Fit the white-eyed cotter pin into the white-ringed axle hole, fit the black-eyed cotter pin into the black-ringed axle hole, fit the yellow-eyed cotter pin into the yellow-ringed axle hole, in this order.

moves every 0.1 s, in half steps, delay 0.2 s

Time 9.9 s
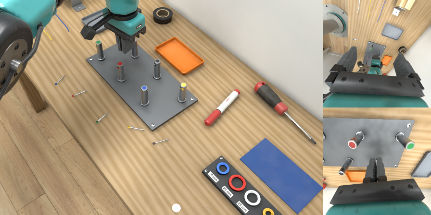C554 R480646409500600499422500562004 L440590436500600500568500574094

hold
hold
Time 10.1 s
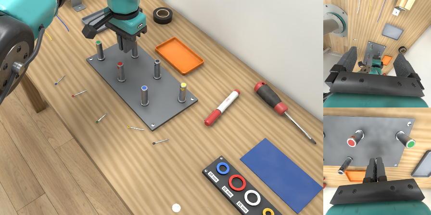C554 R480646409499600499422500562005 L440590436500600500568500574094

R503500502501500498519
R502500501
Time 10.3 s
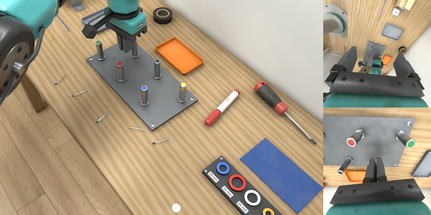C554 R480646409499600499422500562004 L440590436500600500568500574094

hold
R500500500
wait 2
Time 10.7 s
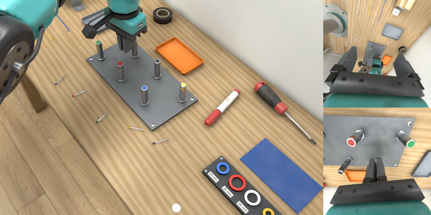C554 R480646409500600499422501562004 L440590436500600500568500574094

hold
hold
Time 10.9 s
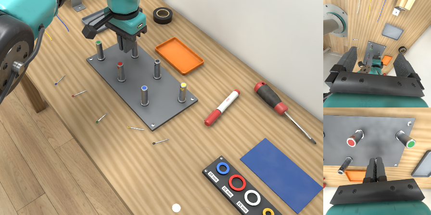C554 R480646409500600499422501562012 L440590436500600500568500574094

R500500500
hold
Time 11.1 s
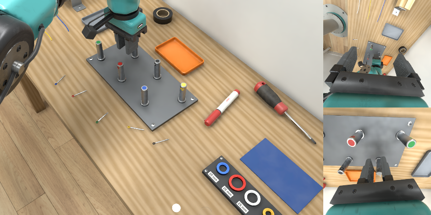C554 R480646409500600499422501562023 L440590436500600500568500574094

hold
R494488487
R491476473500502500500
R495470447500508500500
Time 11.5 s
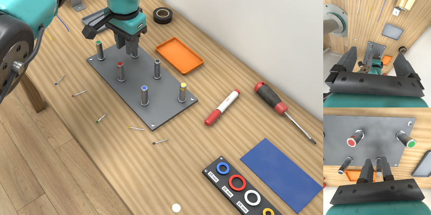C554 R480646409500600499422501562023 L440590436500600500568500574094

R505478425500512500500
R516482408502518501500
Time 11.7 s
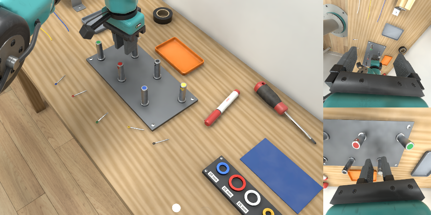C554 R479643405500600499422501563023 L440590436500600500568500574094

R522494405500522500500
R527498406500524500500
